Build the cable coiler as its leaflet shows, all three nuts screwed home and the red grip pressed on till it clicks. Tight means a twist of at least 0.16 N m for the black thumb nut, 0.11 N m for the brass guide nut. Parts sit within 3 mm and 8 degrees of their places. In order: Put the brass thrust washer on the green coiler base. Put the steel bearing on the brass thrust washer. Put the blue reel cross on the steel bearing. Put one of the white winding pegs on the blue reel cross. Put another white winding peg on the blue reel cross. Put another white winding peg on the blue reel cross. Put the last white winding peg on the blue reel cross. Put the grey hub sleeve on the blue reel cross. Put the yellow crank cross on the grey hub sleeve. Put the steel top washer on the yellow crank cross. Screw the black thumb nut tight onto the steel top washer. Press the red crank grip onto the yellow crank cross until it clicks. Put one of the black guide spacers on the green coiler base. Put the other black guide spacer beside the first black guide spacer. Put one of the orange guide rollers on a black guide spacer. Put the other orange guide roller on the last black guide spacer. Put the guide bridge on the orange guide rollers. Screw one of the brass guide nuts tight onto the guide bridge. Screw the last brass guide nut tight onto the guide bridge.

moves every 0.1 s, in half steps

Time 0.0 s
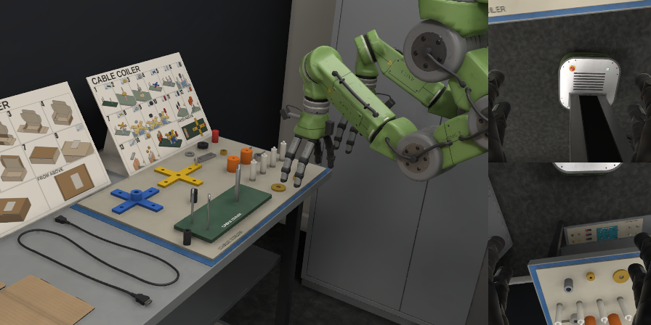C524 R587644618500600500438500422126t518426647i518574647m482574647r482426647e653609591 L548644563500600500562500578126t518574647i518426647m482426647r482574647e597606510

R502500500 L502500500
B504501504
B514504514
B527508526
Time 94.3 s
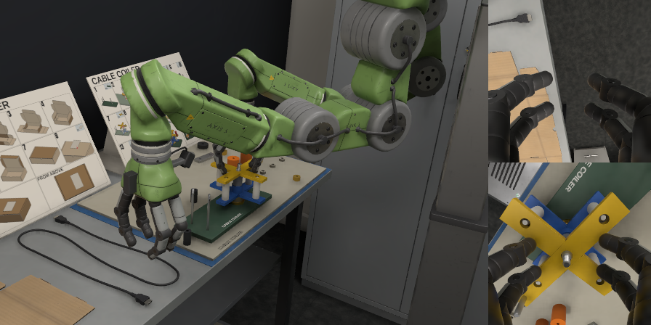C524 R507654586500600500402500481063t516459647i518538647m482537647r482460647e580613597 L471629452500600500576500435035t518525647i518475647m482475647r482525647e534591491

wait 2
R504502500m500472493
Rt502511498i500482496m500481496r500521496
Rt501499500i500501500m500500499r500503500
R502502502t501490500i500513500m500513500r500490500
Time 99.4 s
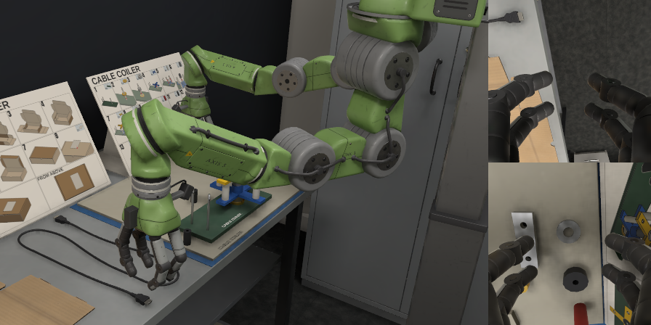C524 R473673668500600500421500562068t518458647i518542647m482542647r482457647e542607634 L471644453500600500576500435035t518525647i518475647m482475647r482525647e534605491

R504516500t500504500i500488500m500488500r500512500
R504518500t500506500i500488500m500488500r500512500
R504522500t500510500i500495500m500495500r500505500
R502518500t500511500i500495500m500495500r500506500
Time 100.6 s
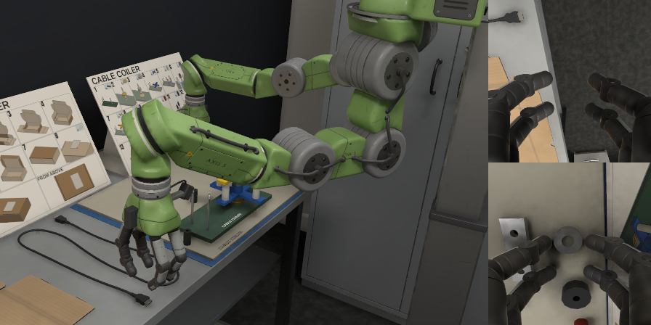C524 R473679668500600500421500562031t518475646i518523646m482522646r482477646e542607634 L471644453500600500576500435035t518525647i518475647m482475647r482525647e534605491

Rt500512500i500489500m500489500r500511500
Rt500502499i500498499m500498499r500504499
Rt500504497i500492496m500496497r500504497
hold
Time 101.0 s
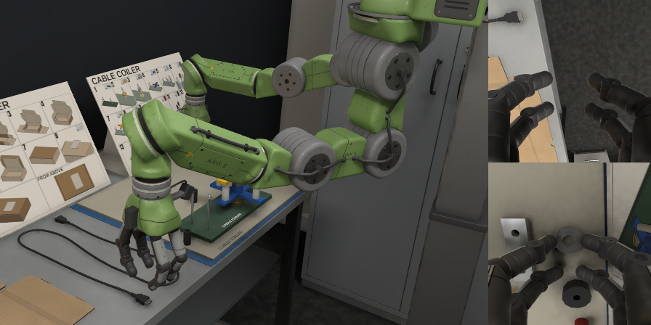C524 R473679668500600500421500562022t518480647i518518646m482514645r482485646e542607634 L471644453500600500576500435035t518525647i518475647m482475647r482525647e534605491

Rt500508498i500489497m500494498r500506498
hold
R506502499t500506499i500492498m500495499r500505499
R506494499t500506498i500491497m500496499r500504499e498494500 L502488500
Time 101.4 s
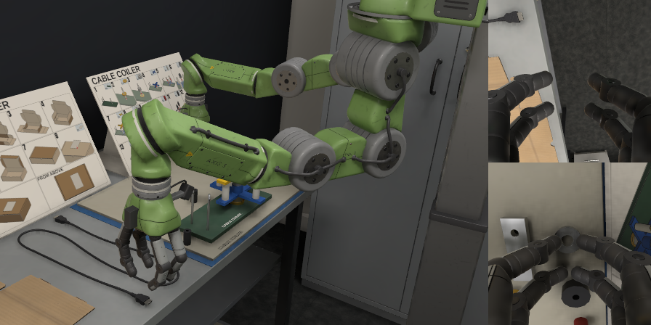C524 R473679668500600500421500562014t518485646i518515646m482508643r482491644e542607634 L471644453500600500576500435035t518525647i518475647m482475647r482525647e534605491

R506478499t500506498i500489496m500496499r500504499e500474500 L502472502e496474498
R502460502t500507497i500488495m500496498r500505498e498458502 L502460502e498460500
R502456500t500508497i500487495m500495498r500505498e498454502 L504458502e498460500
R506468499t500510496i500486494m500494497r500506497e498464502 L506468499e498470500
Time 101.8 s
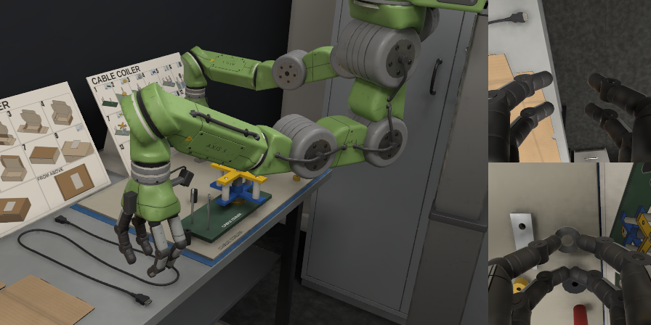C524 R473672668500600500421500562014t518485646i518514646m482506643r482493643e542601634 L471636453500600500576500435035t518525647i518475647m482475647r482525647e534598491

R504484500e498480502 L504484500
Re496494502
hold
hold
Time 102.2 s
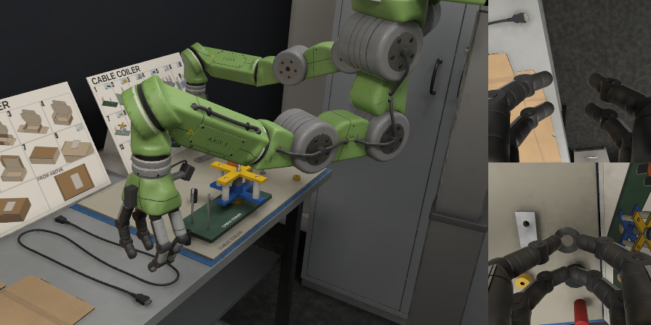C524 R473671668500600500421500562014t518485646i518514646m482506643r482493643e542599634 L471635453500600500576500435035t518525647i518475647m482475647r482525647e534596491

hold
R507494491
R508490481498498502500
R510488463498494500500
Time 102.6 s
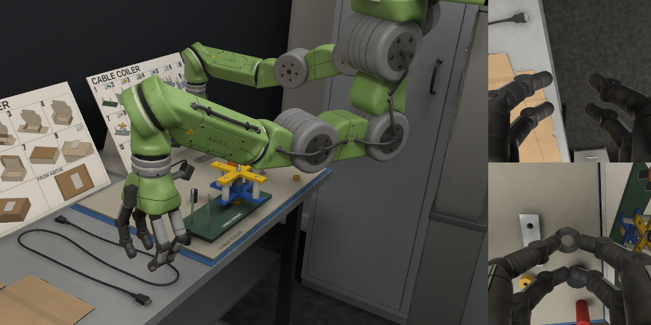C524 R473670666499600500421500561014t518485646i518514646m482506643r482493643e543601632 L471635453500600500576500435035t518525647i518475647m482475647r482525647e534596491

R512484446500492500500
R517478425500490500500
R525474410500486500500
R532470397500484498500
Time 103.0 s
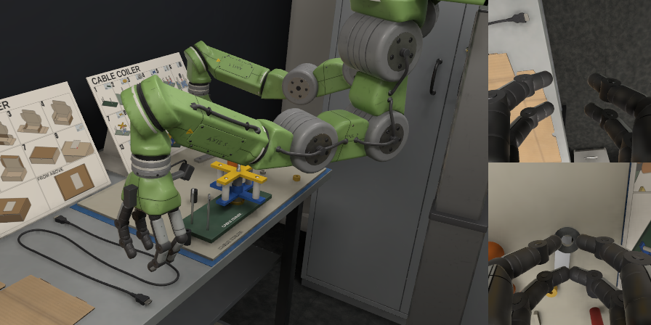C524 R477665651499600500416499555014t518485646i518514646m482506643r482493643e550610623 L471635453500600500576500435035t518525647i518475647m482475647r482525647e534596491

R537466391500482498500
R545464390498482498500
R551464393498482498500
R556464396500480498500
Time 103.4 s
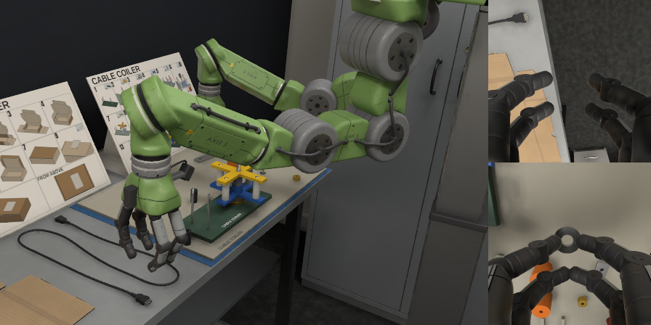C524 R486657627498600500410498543013t518485646i518514646m482506643r482493643e560616611 L471635452500600500576500435035t518525647i518475647m482475647r482525647e534596491

R560464400500480498500
R567462403498480496500
R571462409498480496500
R567468423500482498500t500505498i500491497m500492497r500508497
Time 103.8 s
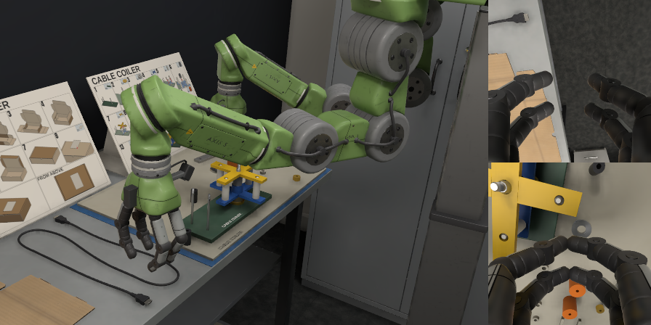C524 R500649605498600500404498529000t518492643i518505642m482506643r482493643e573615603 L471635452500600500576500435035t518525647i518475647m482475647r482525647e534596491

R557474441500484498500t500504499
R542480461498490496500t500497504i500507505m500505504r500496504
R528488478498494496500t500498502i500503503m500502502r500499502
R513496490t500497502i500506504m500505503r500496503
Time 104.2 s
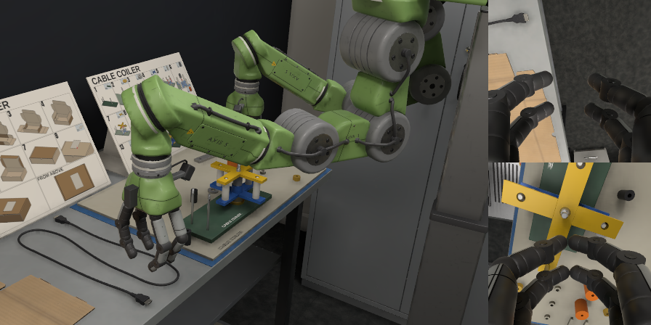C524 R509645596499600500402499521002t518490646i518508645m482508645r482491645e581611600 L471635452500600500576500435035t518525647i518475647m482475647r482525647e534596491

Rt500499501
Ri500503501
Ri500501500r500499500
R502500502500498500500t500498500i500503500m500503500r500497500
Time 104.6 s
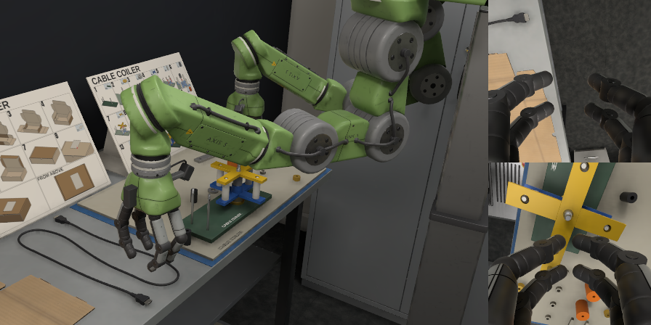C524 R509645595499600500402500520006t518489647i518511647m482511647r482489647e581610600 L471635453500600500576500435035t518525647i518475647m482475647r482525647e534596491

R496500502500494500500t500492500i500508500m500508500r500492500
R487502506500488500500t500487500i500513500m500513500r500487500e484494500
R471506510500474500500t500487500i500514500m500514500r500486500e476486501
R455510512500462500500
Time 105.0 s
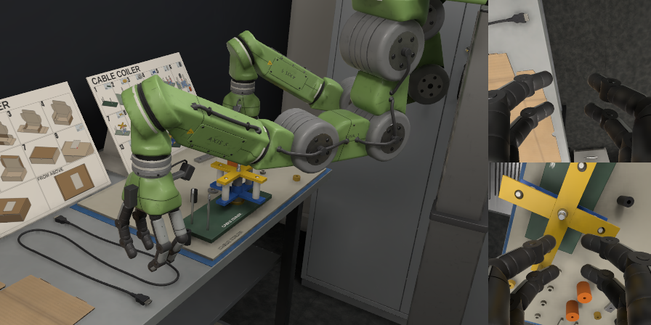C524 R505645596500600500400500509029t518477647i518522647m482522647r482478647e578609600 L471635453500600500576500435035t518525647i518475647m482475647r482525647e534596491

R440514517500446502500i500505500m500505500r500495500
R432520524500430502500
R439522532500418502500
R456524536500414504500
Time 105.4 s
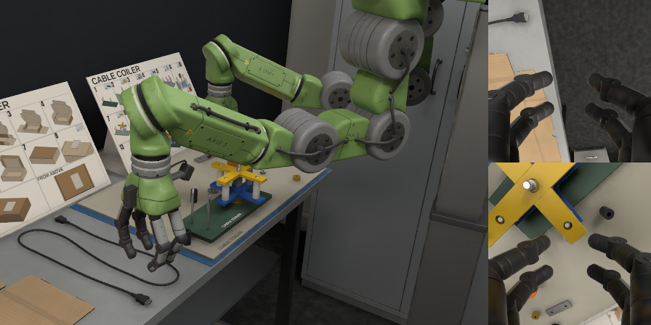C524 R491650601501600500408501460037t518473647i518527647m482527647r482473647e566606601 L471635453500600500576500435035t518525647i518475647m482475647r482525647e534596491

R476538535500416504500
R494556531500424502500
R502572520500452502500
R503576508500480502500
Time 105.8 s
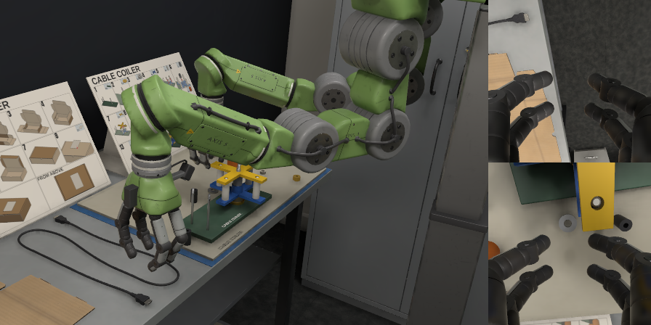C524 R488662607500600500440500420037t518473647i518527647m482527647r482473647e564609604 L471634453500600500576500435035t518525647i518475647m482475647r482525647e534596491

R502558502
R502536502
R502516502
hold
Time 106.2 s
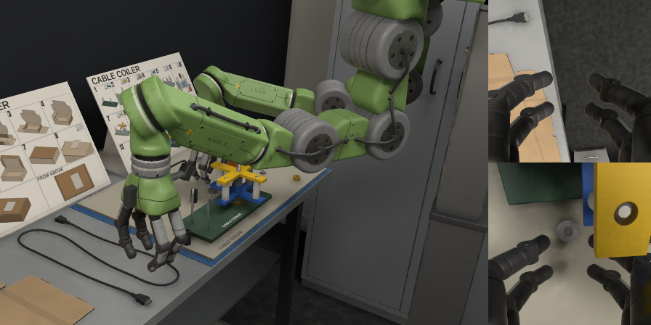C524 R488671607500600500442500418037t518473647i518527647m482527647r482473647e565613604 L471635452500600500576500435035t518525647i518475647m482475647r482525647e534596491

hold
hold
hold
R502510502
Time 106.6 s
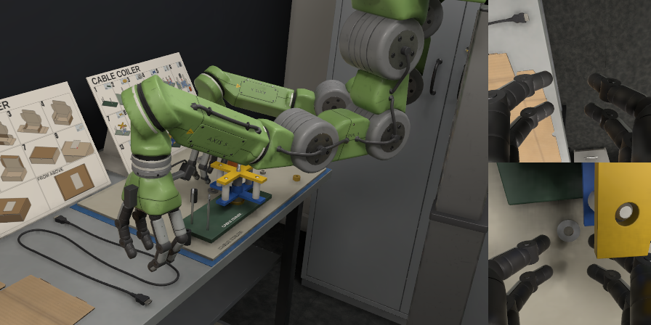C524 R488671608500600500442500419037t518473647i518527647m482527647r482473647e565613604 L471635453500600500576500435035t518525647i518475647m482475647r482525647e534596491

R502522504
R502530504
R502532502
R504526502
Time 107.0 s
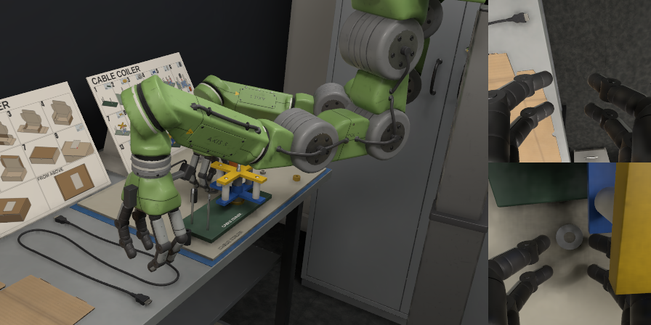C524 R488678608500600500442500419037t518473647i518527647m482527647r482473647e565615604 L471635453500600500576500435035t518525647i518475647m482475647r482525647e534596491

R504514500
R502506500
hold
hold
hold
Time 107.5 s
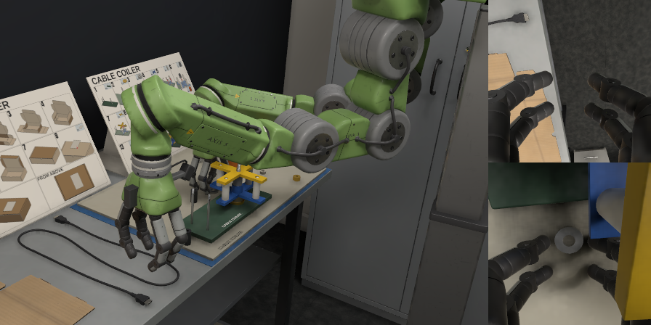C524 R488679608500600500442500419037t518473647i518527647m482527647r482473647e565616604 L471635452500600500576500435035t518525647i518475647m482475647r482525647e534596491

Rt500506500i500494500m500494500r500506500
Rt500512500i500489500m500489500r500511500
Rt500512500i500488500m500488500r500512500
Rt500506500i500488500m500489500r500512500
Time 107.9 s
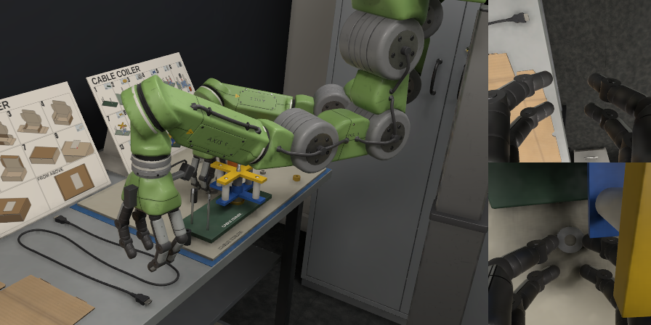C524 R488679608500600500442500419022t518483647i518520648m482517647r482483647e565616604 L471635452500600500576500435035t518525647i518475647m482475647r482525647e534596491

Rt500500499i500499500m500495500r500506500
Rt500503498i500496498m500499499r500501499
Rt500508497i500490496m500495497r500505497
Rt500509498i500488496m500493497r500507497
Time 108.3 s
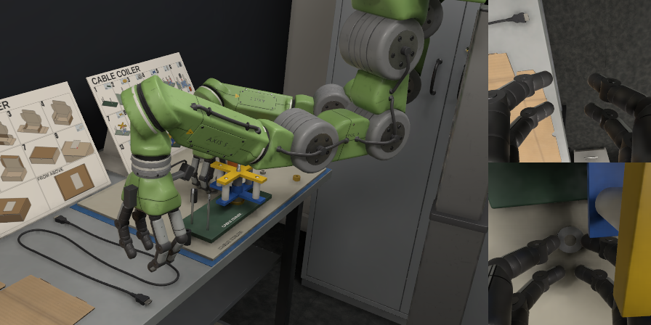C524 R488679608500600500442500419017t518485646i518518647m482511645r482489645e565616604 L471635452500600500576500435035t518525647i518475647m482475647r482525647e534596491

hold
Ri500491497
Rt500505498i500489497m500497499r500503499
Rt500506498i500488496m500496498r500504498
Rt500507497i500486495m500495498r500505498
R505504505t500508496i500485494m500494497r500506497
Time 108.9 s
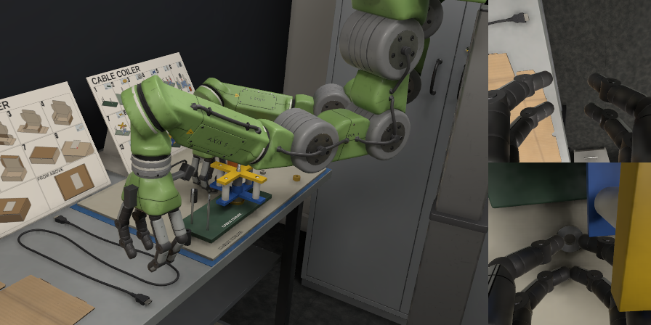C524 R488679608500600500442500419013t518488646i518516646m482506643r482494644e565616604 L471635452500600500576500435035t518525647i518475647m482475647r482525647e534596491

R501504510t500509496i500484494m500493497r500507497
R498504516
R497504523
R495504525
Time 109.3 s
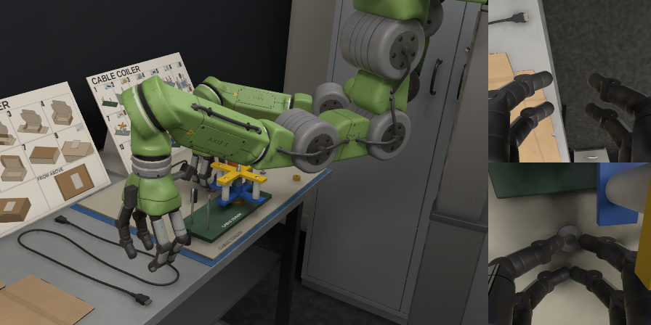C524 R487679611500600500442500419013t519488646i518516646m482506643r482494643e564616605 L471635452500600500576501435035t518525647i518475647m482475647r482525647e534596491

R495504525
R495504523
R498504516
R499504510
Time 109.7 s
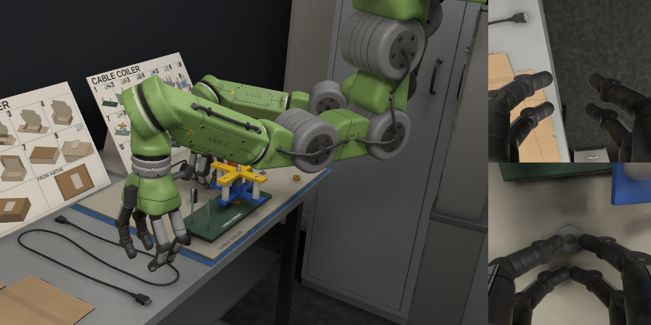C524 R486679614500600499442500419013t519488646i518516646m482506643r482494643e562615606 L471635452500600500576500435035t518525647i518475647m482475647r482525647e534596491

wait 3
Rt500507497i500485495m500495498r500505498
Rt500498499i500496498m500506501r500494501
Rt500488501i500508500m500518503r500482503
Rt500484501i500512500m500522503r500479503
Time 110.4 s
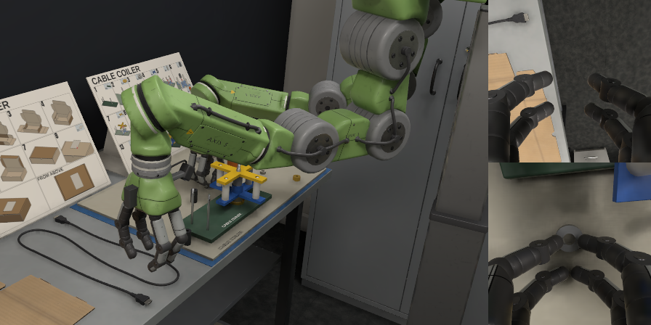C524 R485679614500600500442500419015t519486645i518516645m482512644r482488645e562615606 L471635452500600500576500435035t518525647i518475647m482475647r482525647e534596491

Rt500483502i500515501r500483502
R502498502t500492501
R504490500t500498500i500504500m500505500r500494500
R504478500r500496500
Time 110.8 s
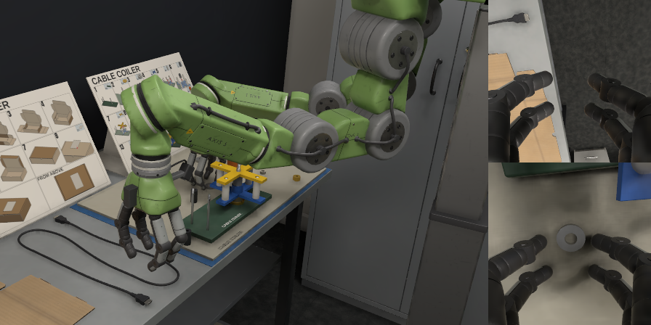C524 R485679615500600500442500419044t519470647i518530646m482528646r482472646e562615606 L471635453500600500576500435035t518525647i518475647m482475647r482525647e534596491

R502466500t500501500i500499500m500501500r500499500
R502458502
R502462502m500499500
R502474502r500501500
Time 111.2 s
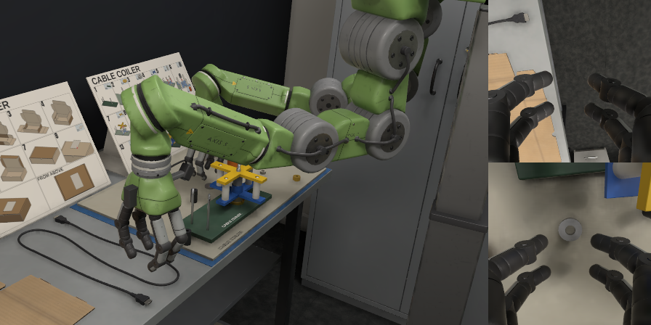C524 R485671615499600500442500419042t519471647i518529646m482529646r482471646e563613606 L471635452500600500576500435035t518525647i518475647m482475647r482525647e534596491

R502488500
hold
R502498502
hold
hold
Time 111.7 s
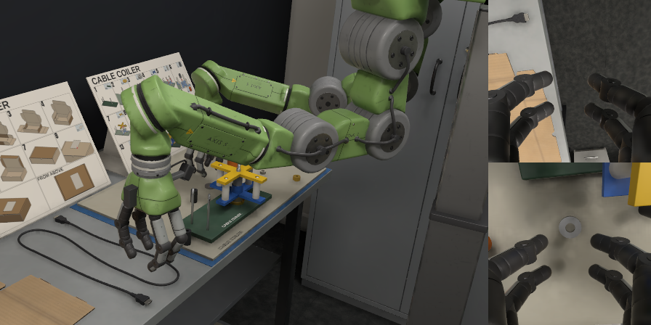C524 R485669615500600500442500419042t519471647i518529646m482528646r482471646e562612606 L471635453500600500576500435035t518525647i518475647m482475647r482525647e534596491

hold
Rt500498501i500502501m500502501r500498501
Rt500487503i500513503m500513503r500487503
Rt500472503i500529503m500529503r500471503
Rt500465500i500538500m500539500r500461500
Rt500471497i500532497m500533497r500467497
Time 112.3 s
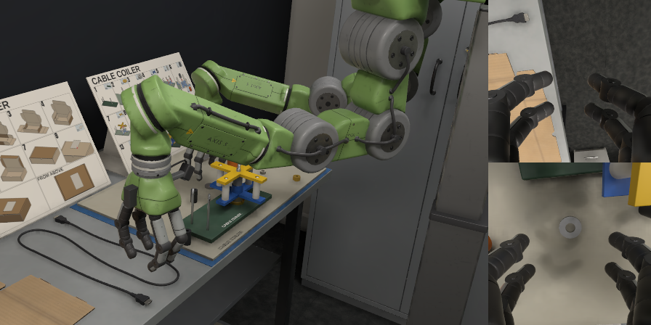C524 R485669615500600500442500419095t519444650i518555650m482555650r482445650e562612606 L471635453500600500576500435035t518525647i518475647m482475647r482525647e534596491

Rt500482496
Rt500490498
Rr500498499
Rt499499500
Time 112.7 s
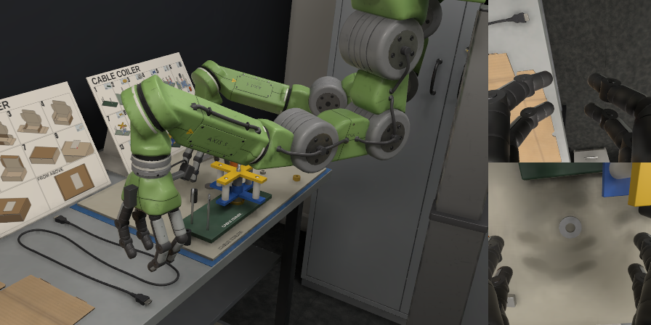C524 R485669615500600500442500419126t519425647i518573647m482574647r482426647e562612606 L471635453500600500576500435035t518525647i518475647m482475647r482525647e534596491

Rt499504500i500499500m500499500r500501500
R502502500500498500500t500509500i500493500m500493500r500507500
R502506498500494500500t500512500i500488500m500488500r500512500
R503516496500490500500t500511500i500489500m500489500r500511500
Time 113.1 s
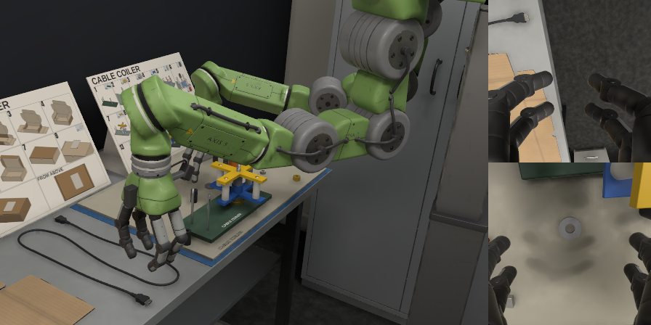C524 R485670614500600500444500417116t518434647i518566647m482567647r482434647e562612606 L471635453500600500576500435035t518525647i518475647m482475647r482525647e534596491

R503526496500488500500t500508499i500489499m500490499r500511499
R502526498t500505500i500489500m500489500r500511500
R502516500500498502500t500504500i500489500m500489500r500511500
R502508500t500506500i500488500m500488500r500512500
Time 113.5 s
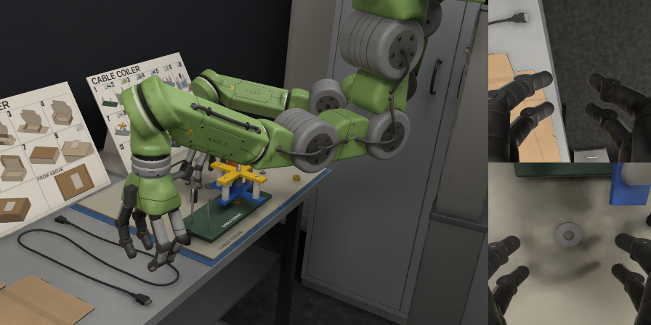C524 R485675614500600500448500414094t518443647i518552647m482553647r482447647e562614606 L471635453500600500576500435035t518525647i518475647m482475647r482525647e534596491

Rt500507500i500489496m500489497r500511496
Rt500508500i500488491m500489492r500512491
Rt500509500i500487485m500487486r500513485
Rt500509497i500489488m500488487r500512488
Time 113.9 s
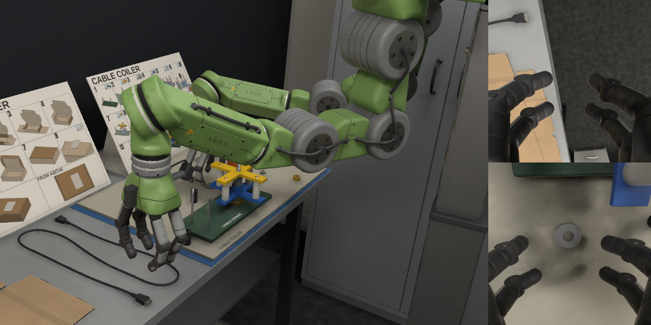C524 R485676614500600500448500414067t518453647i518536638m482537639r482464638e562614606 L471635453500600500576500435035t518525647i518475647m482475647r482525647e534596491

Rt500509492i500497493m500496493r500504493
R504500502t500509489i500497497m500497496r500503497
R504508502t500512487i500498499m500498499r500502499
R502518504t500509496i500498499m500498499r500504499
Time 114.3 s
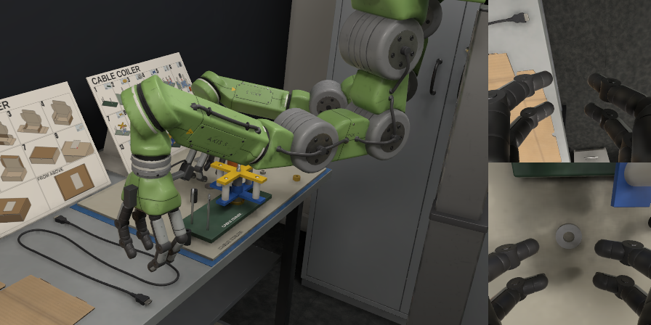C524 R485677614500600500448500414048t518466635i518530631m482530631r482470631e563614606 L471635453500600500576500435035t518525647i518475647m482475647r482525647e534596491

R502528504t500501503i500494498m500494498r500507498
R502532502t500496502i500499500m500499500r500500501
R502526500t500500495r500498501
R502516500t500503494r500497501
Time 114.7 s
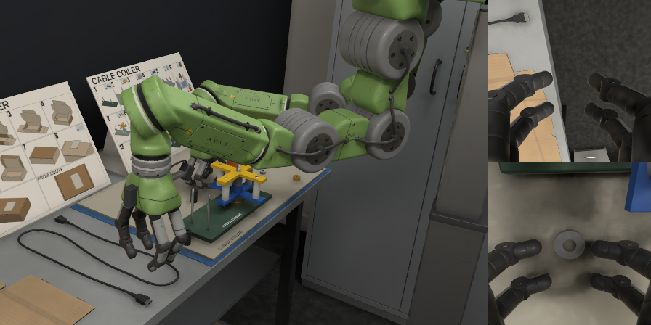C524 R485683614500600500448500414045t518467634i518527630m482528630r482473631e562616606 L471635453500600500576500435035t518525647i518475647m482475647r482525647e534596491

R504510500t500501498i500499500m500499500r500500499
Rt500502500i500495498m500494498r500505498
Rt500505500i500491497m500490497r500510497
Rt500506499i500490497m500490497r500510497
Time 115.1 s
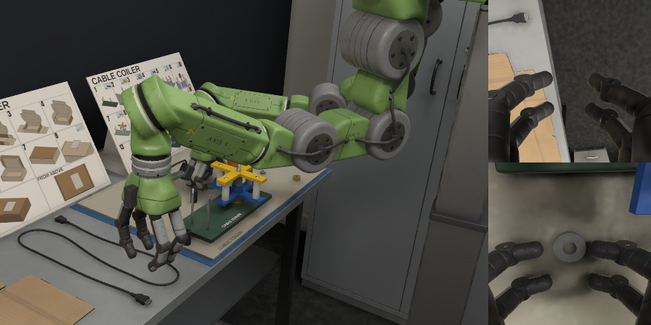C524 R485684614500600501448500414038t518470631i518524629m482523629r482476629e562616606 L471635453500600500576500435035t518525647i518475647m482475647r482525647e534596491

R502502500t500503500i500500502m500500502r500500502
Rt500506500i500502503m500498503r500502503
Rt500511501i500504503m500498503r500502503
Rt500512501m500496501r500504501
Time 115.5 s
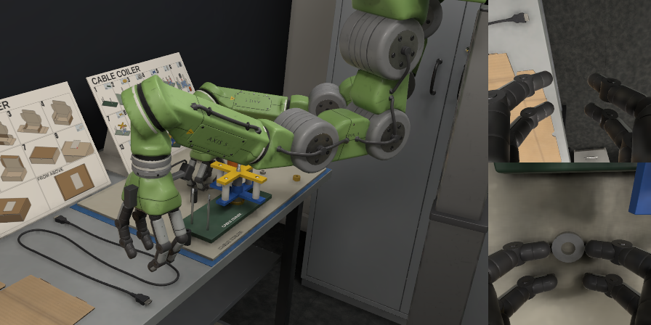C524 R485684614500600500448500414028t518478631i518522630m482519631r482480631e562616606 L471635452500600500576500435035t518525647i518475647m482475647r482525647e534596491

Rt500505500m500495500r500505500
Rt500497500m500495500r500505500
Rt500499498i500495498m500497498r500503498
Rt500501499i500493498m500497498r500503498
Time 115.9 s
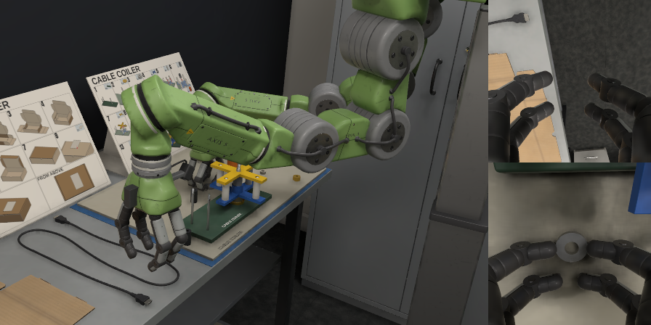C524 R485684614500600500448500414026t518481630i518523630m482515630r482485630e562616606 L471635453500600500576500435035t518525647i518475647m482475647r482525647e534596491

Rt500504499i500493498m500496498r500504498
hold
R504496502t500504499
R504488502
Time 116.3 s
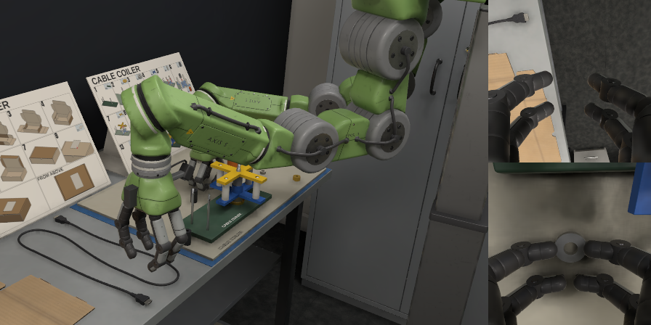C524 R485683614500600500448500414022t518482630i518520630m482511629r482489629e562616606 L471635452500600500576500435035t518525647i518475647m482475647r482525647e534596491

R502478502
R502462500t500505498i500493498m500498499r500502499
R505434495500498500500t500506498i500492498m500497499r500503499
R507406489500496500500t500506497i500491497m500496498r500504498
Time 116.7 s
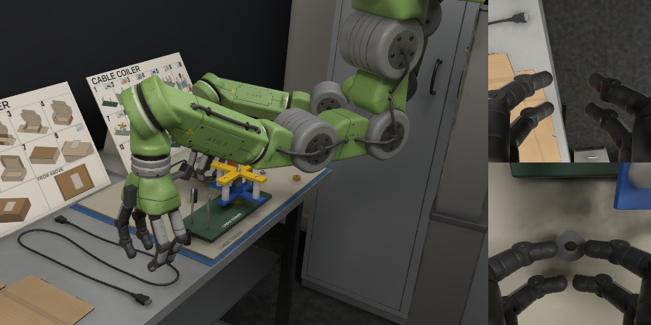C524 R486675613499600500449500414021t518483631i518520631m482509628r482490628e563614606 L471635453500600500576500435035t518525647i518475647m482475647r482525647e534596491

R511390476500494498500t500507497i500489496m500496499r500504499
R518390464500490498500t500508496i500488495m500496499r500504499
R529408444500484498500i500487494m500496498r500504498
R541432424500480498500
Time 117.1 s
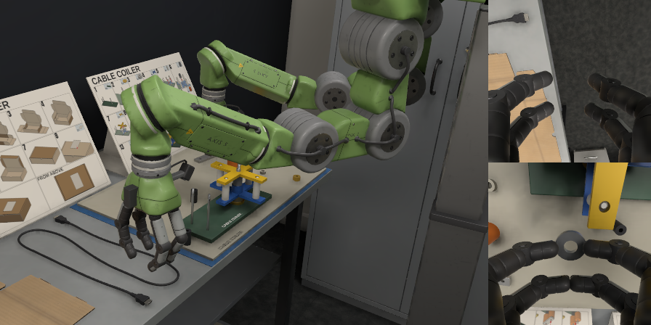C524 R489653605499600500456500410021t518483631i518520631m482506627r482493627e565607603 L471635453500600500576500435035t518525647i518475647m482475647r482525647e534596491

R545460420500478498500
R542486430500480498500i500489495m500498500r500502500
R532502452500486498500m500499500r500501500
R519512474500492498500t500507496i500490496
